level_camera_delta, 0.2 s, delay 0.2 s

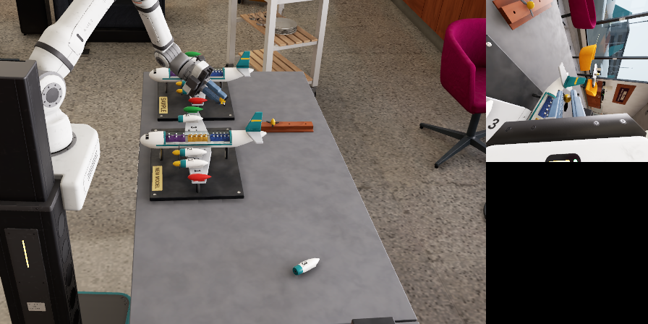R -27 883 1692, 79 46 -41, 43 -89 -16, 14. Base. Camera 1073, 3 55 83, 100 -5 0

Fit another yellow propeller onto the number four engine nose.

R456497508452447510486 B500500500
